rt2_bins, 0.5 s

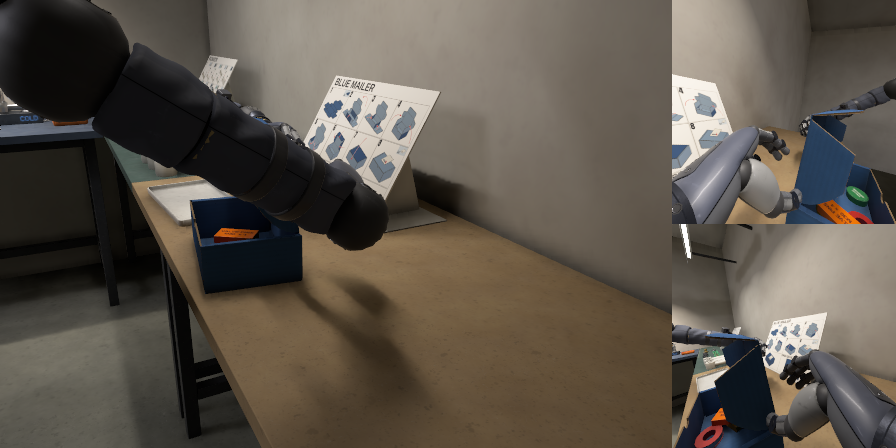R 567 -149 934, -26 80 -54, 71 54 45, 50, tips 15 15 124, 21 80 125, 4 80 125, -13 80 122, -27 82 110. L 579 98 932, -32 -78 -53, -67 59 -46, 50, tips 16 -14 124, 24 -80 126, 7 -79 125, -10 -40 66, -21 -39 60. Base. Camera 343 -860 1170, 33 88 -34, 94 -35 1

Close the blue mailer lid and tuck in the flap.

0 123 135 177 111 93 178 121 128 128 128 128 128 128 128 128 128 128 128 128 128 128 128 122 121 178 143 91 77 121 128 128 128 128 128 128 128 128 128 128 128 128 128 128 128 128 128 128
